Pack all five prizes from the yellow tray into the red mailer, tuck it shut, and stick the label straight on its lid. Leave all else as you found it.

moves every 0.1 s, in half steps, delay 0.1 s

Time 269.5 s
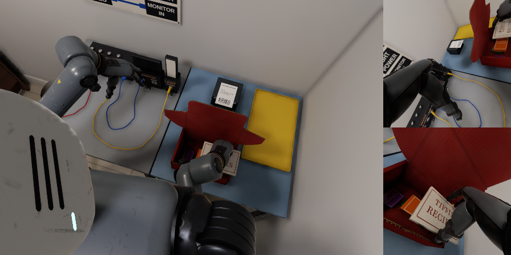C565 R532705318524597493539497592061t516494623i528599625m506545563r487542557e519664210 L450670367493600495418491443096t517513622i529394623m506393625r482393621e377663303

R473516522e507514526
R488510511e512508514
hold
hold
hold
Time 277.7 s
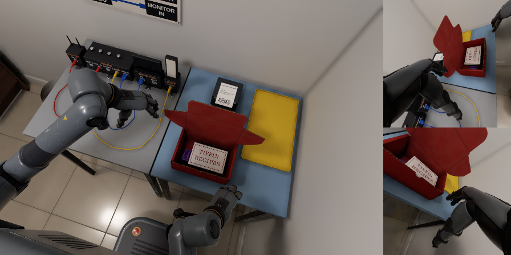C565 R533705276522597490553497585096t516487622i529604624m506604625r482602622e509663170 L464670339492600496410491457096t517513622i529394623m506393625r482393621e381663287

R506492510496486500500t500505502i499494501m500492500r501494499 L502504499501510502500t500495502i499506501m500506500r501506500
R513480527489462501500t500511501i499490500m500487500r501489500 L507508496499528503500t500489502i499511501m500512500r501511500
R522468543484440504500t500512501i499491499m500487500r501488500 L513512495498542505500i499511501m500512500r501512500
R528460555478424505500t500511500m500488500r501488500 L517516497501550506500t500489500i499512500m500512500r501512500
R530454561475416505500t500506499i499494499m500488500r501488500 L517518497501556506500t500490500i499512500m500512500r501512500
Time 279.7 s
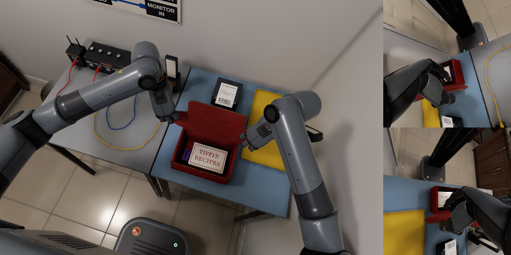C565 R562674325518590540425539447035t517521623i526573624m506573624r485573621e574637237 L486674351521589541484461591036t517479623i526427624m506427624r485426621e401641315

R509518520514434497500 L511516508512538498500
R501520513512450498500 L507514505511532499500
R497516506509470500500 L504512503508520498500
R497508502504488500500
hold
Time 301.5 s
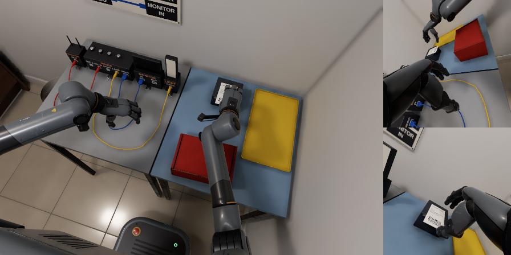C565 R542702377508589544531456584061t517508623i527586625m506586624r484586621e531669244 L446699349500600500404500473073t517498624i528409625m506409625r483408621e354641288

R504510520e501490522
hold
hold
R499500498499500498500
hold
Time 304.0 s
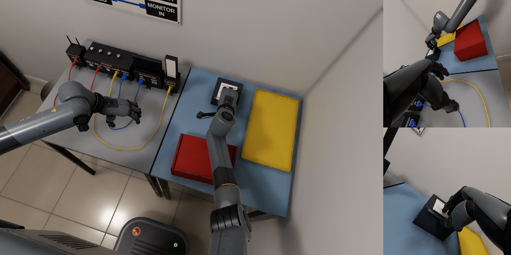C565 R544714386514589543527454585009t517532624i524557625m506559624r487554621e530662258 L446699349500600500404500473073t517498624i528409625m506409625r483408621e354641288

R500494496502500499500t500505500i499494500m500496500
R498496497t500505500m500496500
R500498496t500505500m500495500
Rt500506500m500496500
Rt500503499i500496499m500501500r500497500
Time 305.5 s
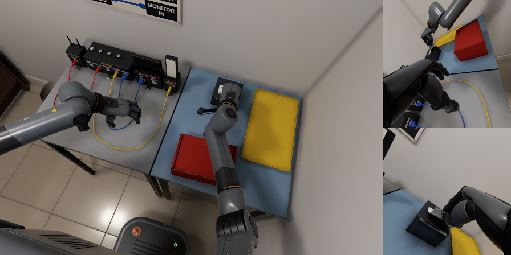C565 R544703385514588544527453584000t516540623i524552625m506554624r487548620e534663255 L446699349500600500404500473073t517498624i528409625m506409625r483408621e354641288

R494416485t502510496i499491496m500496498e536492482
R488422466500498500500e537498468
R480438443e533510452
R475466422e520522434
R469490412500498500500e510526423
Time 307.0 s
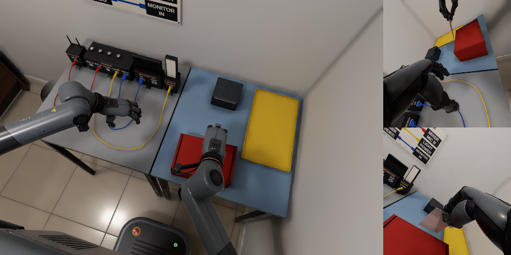C565 R523685328513588545524453585000t516540623i524551625m506554624r487548620e542669204 L446699349500600500404500473073t517498624i528409625m506409625r483408621e354641288

R494502481
R499502494
hold
hold
Rt503510497i499492497m500495498
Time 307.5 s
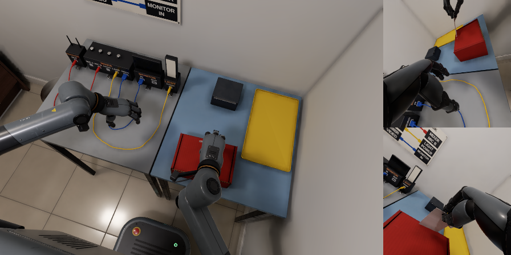C565 R522685324513588545524453585000t516540623i524551625m506554624r487548620e541669199 L446699349500600500404500473073t517498624i528409625m506409625r483408621e354641288

hold
R497502499500504500500
R496504497500512500500
R496506497500514500500
R495510496500510500500
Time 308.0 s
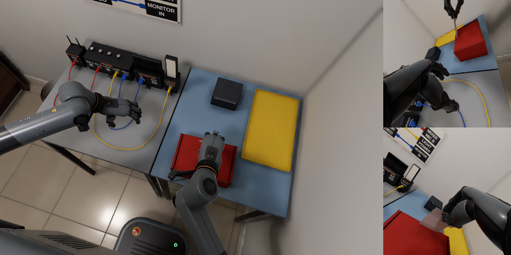C565 R522686324515588544529453584000t517539623i524551625m506553624r487548620e538670199 L446699349500600500404500473073t517498624i528409625m506409625r483408621e354641288

R497514495
R499518494
R499518494
R499516494
R498518488
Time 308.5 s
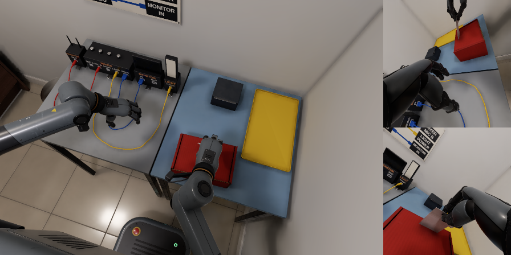C565 R521690322517588544531453583000t517539623i524551625m506553624r487548620e535671197 L446699349500600500404500473073t517498624i528409625m506409625r483408621e354641288

R495522482e501494481
R495526478
R496532477
R495536478
R495540478
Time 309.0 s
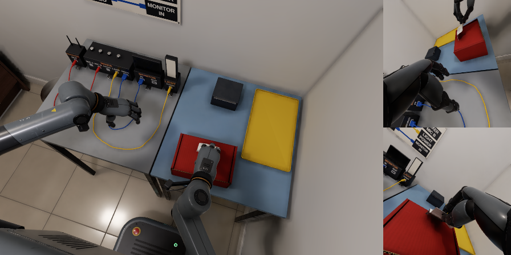C565 R520697317517588544531453583000t517539623i524551625m506553624r487548620e534670192 L446699349500600500404500473073t517498624i528409625m506409625r483408621e354641288

R494540481
R497538486
R499530489
R499524494
R500514496m500496498e503500501
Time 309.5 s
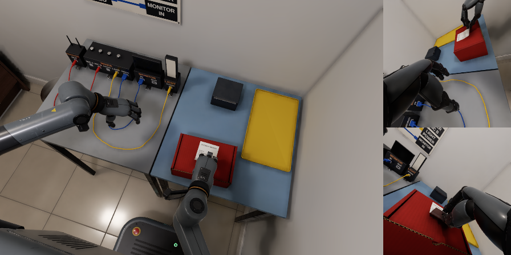C565 R519707313517588544531453583000t517539623i524551625m506553624r487548620e531669187 L446699349500600500404500473073t517498624i528409625m506409625r483408621e354641288

Re505498502
hold
hold
hold
R502494503
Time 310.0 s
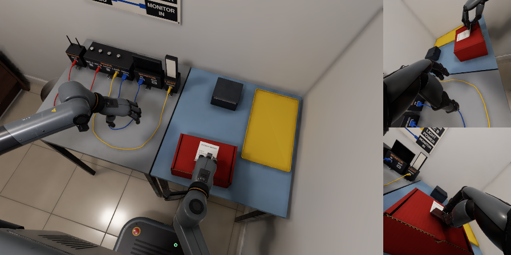C565 R518707313517588544531453583000t517539623i524551625m506553624r487548620e532668187 L446699349500600500404500473073t517498624i528409625m506409625r483408621e354641288

R502484508
R504474511
R503468514
R505464518
R504462520
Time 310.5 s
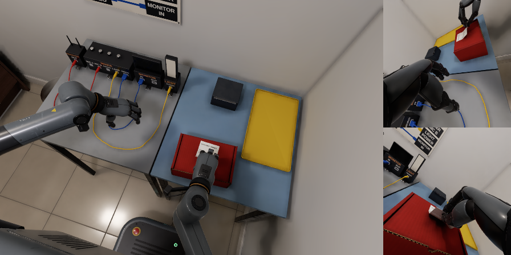C565 R519701316517588544531453583000t517539623i524551625m506553624r487548620e533669189 L446699349500600500404500473073t517498624i528409625m506409625r483408621e354641288

R506460524
R506458527
R505458525
R504460520e513504527
R503468514e512502521
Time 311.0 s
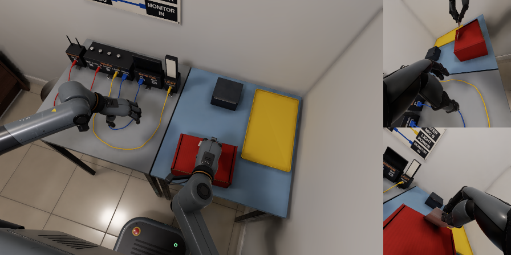C565 R521691322517588544531453583000t517539623i524551625m506553624r487548620e534671196 L446699349500600500404500473073t517498624i528409625m506409625r483408621e354641288

R502478508e508500514
R503484505500496500500
R502488503500490500500
R501492502
hold
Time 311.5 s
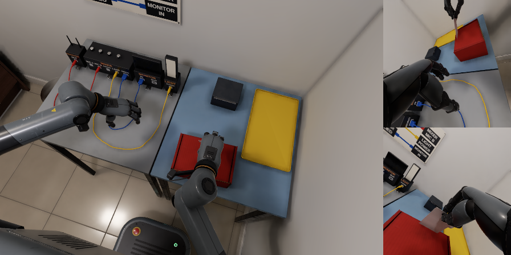C565 R521686324515588544527453584000t517539623i524551625m506553624r487548620e538670199 L446699349500600500404500473073t517498624i528409625m506409625r483408621e354641288

hold
R500500500
hold
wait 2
R502502499
hold
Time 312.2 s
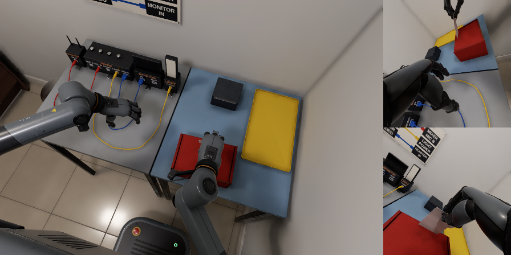C565 R521685324515588545527453584000t517539623i524551625m506553624r487548620e538670199 L446699349500600500404500473073t517498624i528409625m506409625r483408621e354641288

R500500500
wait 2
R500506500500496500500
R501512497500494500500
R500516496
R499518494m500495497
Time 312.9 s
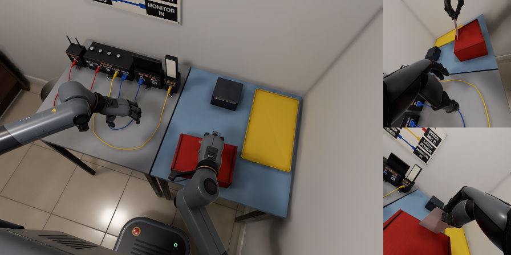C565 R521687324514588545525453585000t517539623i524551625m506553624r487548620e539669198 L446699349500600500404500473073t517498624i528409625m506409625r483408621e354641288

R498518492
R497518490
R497520486
R496524480
R495530475
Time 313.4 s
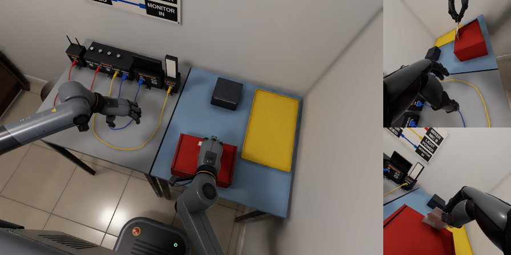C565 R521692321514588545525453585000t517539623i524551625m506552623r487548620e538669195 L446699349500600500404500473073t517498624i528409625m506409625r483408621e354641288

R494534473
R495536475
R496540480
R497540483e493496483
R498534488
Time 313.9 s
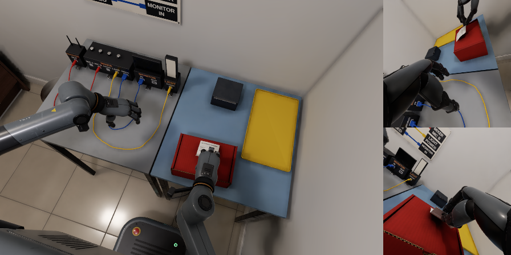C565 R520701315514588545525453585000t517539623i524551625m506552623r487548620e534668187 L446699349500600500404500473073t517498624i528409625m506409625r483408621e354641288

R498526492
R499520494
hold
hold
R500500500
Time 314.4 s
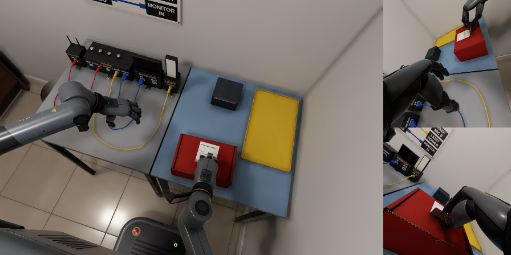C565 R519708313514588545525453585000t517539623i524551625m506552623r487548620e532668185 L446699349500600500404500473073t517498624i528409625m506409625r483408621e354641288

hold
hold
R502500499500496500500
R503498498500492500500t501511496m500496498
R504498500500492500500
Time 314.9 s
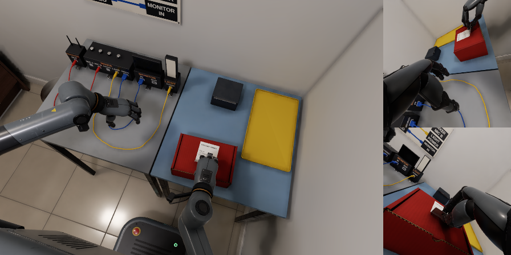C565 R519708313513588545524453585000t517539623i524551625m506552623r487548620e533667185 L446699349500600500404500473073t517498624i528409625m506409625r483408621e354641288

R506500499500492500500
hold
hold
hold
R502498512489500504500t500506498i500496498m500499499
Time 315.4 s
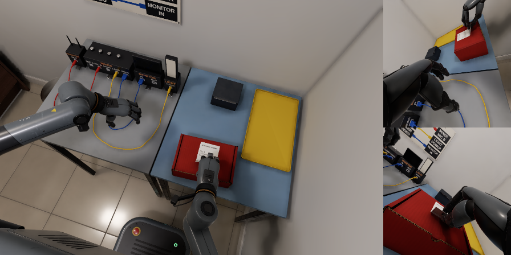C565 R520707313511588546520453586000t517539623i524551625m506551623r487548620e536666185 L446699349500600500404500473073t517498624i528409625m506409625r483408621e354641288

R506496524477500508500t501500500i500499500m500499500
R507498526469498510500t500499500i500501500m500501500r500501500
R505502522466498512500t500498500i500502500m500502500r500502500
R503506514462498514500t500498500i500502500m500503500r500503500
R501508511462498514500t500497500i500503500m500503500r500504500
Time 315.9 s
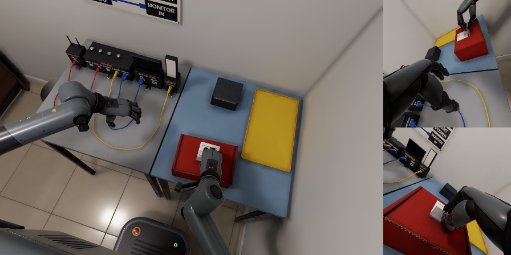C565 R521708317503596527522473594000t517538623i524553625m506553623r487548620e546666197 L446699349500600500404500473073t517498624i528409625m506409625r483408621e354641288

R501512506462500514500t500489501i501512500m500509501r499511500
R499514503462500514500t500480501i502518500m500514501r499516501e525492557
R500516500466500512500t500472501i502516499m500515501r498519501
R500520500466502510500t501471501r499514501
R500520500472502507500t501479500i500503500m500505501
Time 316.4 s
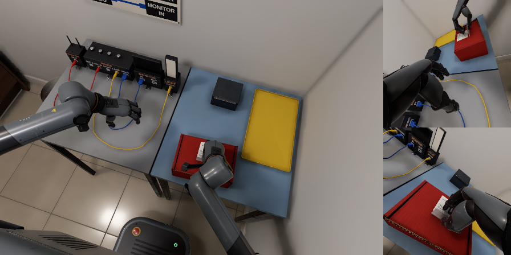C565 R521709318491599494522508597025t517527622i526570625m506568624r486566621e553663213 L446699349500600500404500473073t517498624i528409625m506409625r483408621e354641288

R500506504481500503500t500489499
R499504498488500502500t500495500r500499500
Rt500508500i500501500m500502500r500495500
R498506497t500516499i500499499m500501500r500501500
Rt500519499i500496499m500499500
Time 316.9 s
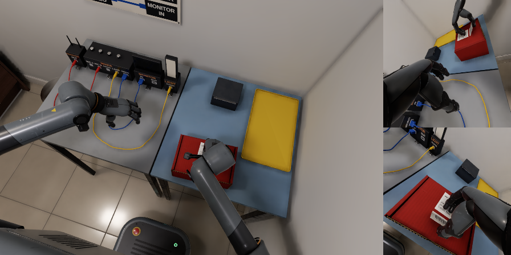C565 R521711317488597478522524595043t517511623i526570624m506570624r485571621e554663220 L446699349500600500404500473073t517498624i528409625m506409625r483408621e354641288

Rt500511499i500497500r500504500
R499506503503500501500t500499500i500504501m500505501r499506501
R498506505t500485502i501515502m500514502r499513501
R500504509504500500500t500477502i502522502m500519502
R502506515506500499500t500481501i502522501m500517502r499512501
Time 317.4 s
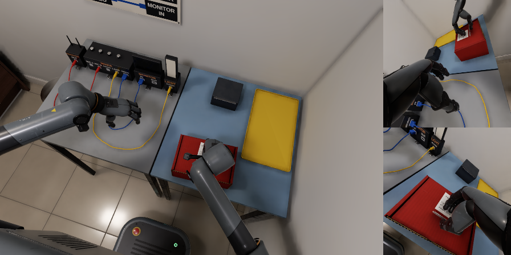C565 R521711318488597479522523595031t517523623i526569624m506571623r485574621e553664220 L446698349500600500404500473073t517498624i528409625m506409625r483408621e354641288

R503510517504500500500i502520500m500518501r499513500
R503510514503502501500i502519498m500516500
R501512511503502501500i502517498m500516500
R499514507i501513498m500513500r500503499
R495512498500500500500
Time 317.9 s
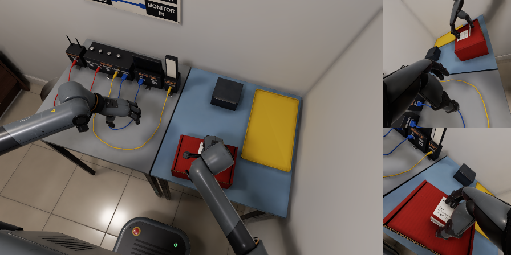C565 R521710321489598485523517596071t517504624i528593624m506589623r483591621e553664220 L446698349500600500404501473073t517498624i528409625m506409625r483408621e354641288

R488512491500500500500i500503499m500511501
R481512478i500498500r500498500
R475514468499500503500t500504500i499494502m500500502
R474516457t500509500i499491502m500492501
R475516450499498503500t500514500i499489502m500486501
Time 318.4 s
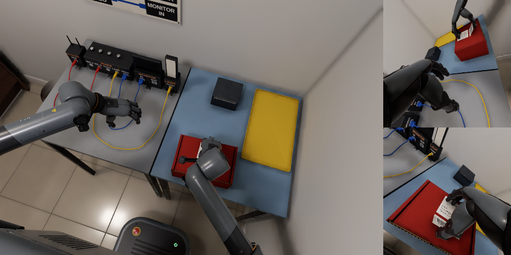C565 R518710318490599488523514596078t517504624i528597624m506600623r483591620e552665216 L446699349500600500404500473073t517498624i528409625m506409625r483408621e354641288

R477518446503498501500
R480518447509500500500t500492500i500499500m500497502
R482520446512500498500i500502499e494492435
R485520449512500498500e494488435
R489520456509500500500m500499501e491488443
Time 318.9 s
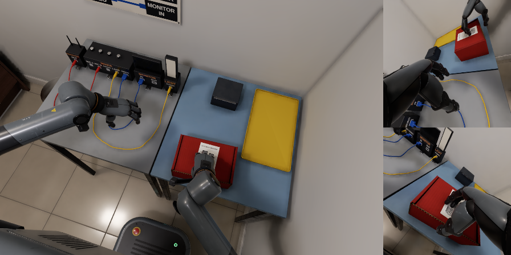C565 R512711306492600497523505597065t517508624i527589625m506591624r483590621e550664202 L446699349500600500404500473073t517498624i528409625m506409625r483408621e354641288

R491518464505500502500e492490456
R494516473501500502500m500494501e496494472
R495514482e498498488
Rm500491501e500498496
Rm500490501
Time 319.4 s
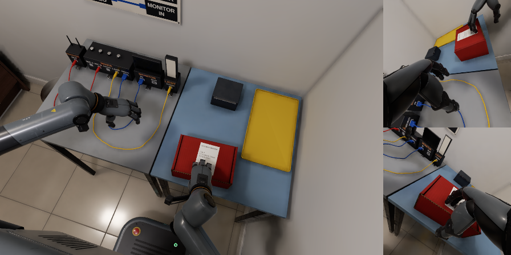C565 R510713299494600505522496597073t517504624i527590625m506596624r483590621e549662192 L446699349500600500404500473073t517498624i528409625m506409625r483408621e354641288

Rm500488501
Rm500487501
R502510495493502504500t500502500i500496500m500493501r500496500
R512498498484502504500t500507500i499491500m500492500r501491500
R527484503473502506500t500511500i499487500m500488500r501487500
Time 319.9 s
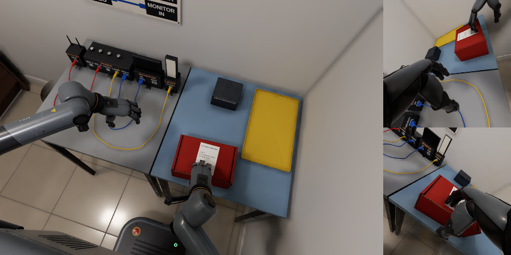C565 R511712298493600501523500597066t517506624i527586625m506591625r484586621e550662193 L446699349500600500404501473073t517498624i528409625m506409625r483408621e354641288

R542482506470500508500t500511500i499488500m500488500r501488500
R547486506473500508500t500510500i500495500m500488500r500495500
R533500507481500506500t500507500i500496500m500495500r500496500
R519510510488500502500t500502500m500495500r500497500
R511510519494500501500t500498500i500499500m500499500
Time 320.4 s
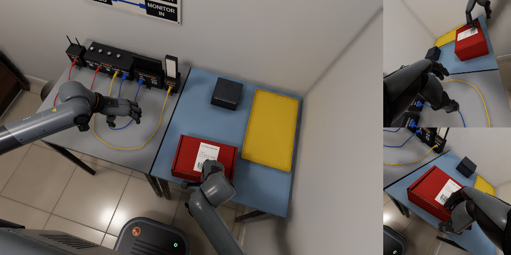C565 R520710299488598482522521595040t517519624i526574625m506577625r485575621e556660200 L446699349500600500404500473073t517498624i528409625m506409625r483408621e354641288

R509506529t500503500i500498500m500497500
R511504540t500509499i500495500m500499500
R513504548503500498500t501514497i499493499m500497500
R512502555t500499500i500503501m500502501
R513502557i501507501m500504502
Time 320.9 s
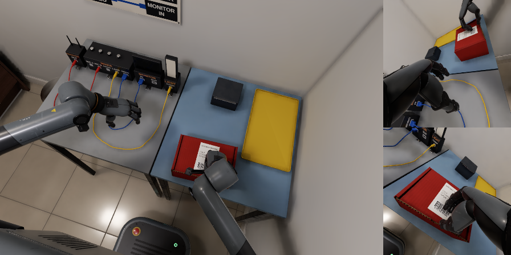C565 R523711309488597481522521595023t517528622i525567624m506568623r485573621e556661209 L446699349500600500404500473073t517498624i528409625m506409625r483408621e354641288

R514500554i501508501m500506502
R512502551i501508501m500506502
R511504544i501507500m500506501
R510504534m500506502
R508506523i501506501m500506502
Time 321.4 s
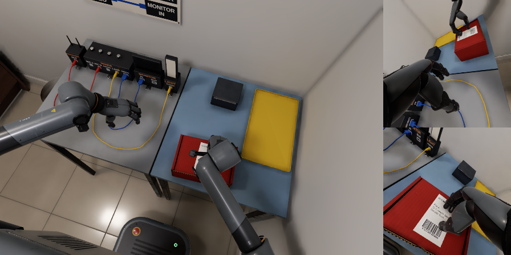C565 R526710322489598481522521595034t517521624i526572624m506571624r485573621e555662221 L446698349500600500404500473073t517498624i528409625m506409625r483408621e354641288

R505506513m500506502
Rm500507501
R501508502m500507501
hold
hold
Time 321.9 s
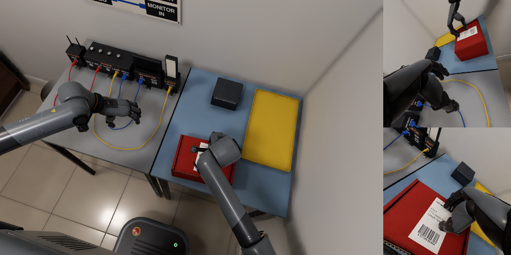C565 R526710324489598482522520595036t517520624i526573625m506573624r485573621e555662224 L446698349500600500404501473073t517498624i528409625m506409625r483408621e354641288

R499478498510500497500t500497500i501508501m500508502r500503500e509494488
R497446495518500492500t500492500i501515500m500515501r499509500
R493424483525500488500t500487500i501513499m500513499r499514500
R487420468529500486500t500486500i501509499m500509499r499514500
R483424461529500486500
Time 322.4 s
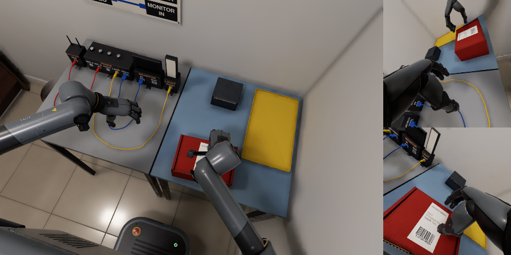C565 R526698323495600497523504597061t517511624i527588625m506588625r484584621e557661219 L446699349500600500404500473073t517498624i528409625m506409625r483408621e354641288

R483434461525500488500i500501500m500501500
R487450468520500491500
R489464476515500494500
R493480488
R498494497502500499500
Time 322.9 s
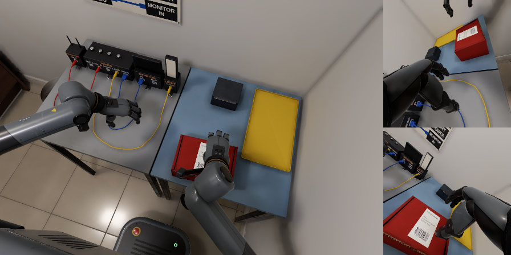C565 R522684315504599516523483596070t517504624i528590625m506590625r484590621e557660207 L446699349500600500404500473073t517498624i528409625m506409625r483408621e354641288

R500500500
hold
hold
hold
hold
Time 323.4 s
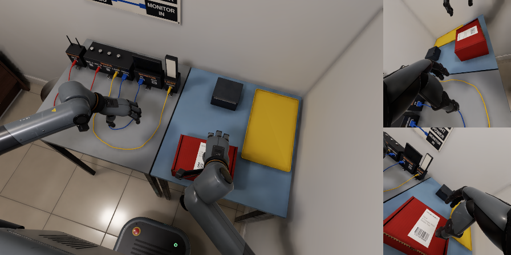C565 R522684315504599516523483596070t517504624i528590625m506590625r484590621e557660206 L446699349500600500404500473073t517498624i528409625m506409625r483408621e354641288

hold
hold
hold
hold
hold
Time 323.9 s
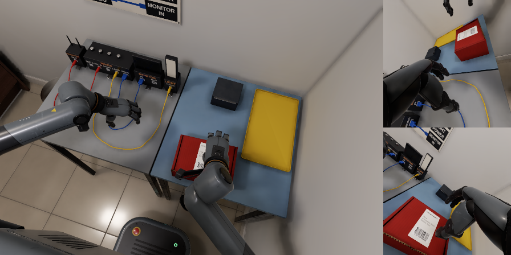C565 R522684315504599516523483596070t517504624i528590625m506590625r484590621e557660206 L446699349500600500404500473073t517498624i528409625m506409625r483408621e354641288

done
